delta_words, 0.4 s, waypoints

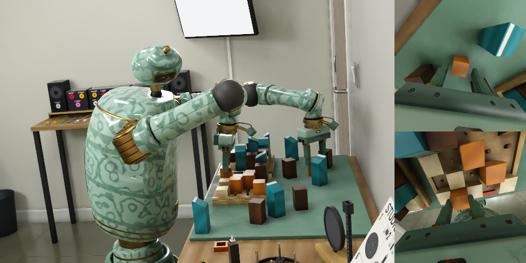R 45 544 1774, -12 99 2, -16 0 -99, 37. L 360 567 1826, 1 100 0, -88 1 -48, 54. Base. Camera 638, -2 23 97, 99 10 0

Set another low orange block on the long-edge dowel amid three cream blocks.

R left 1 down 19 close 10 L down 11 B500500500
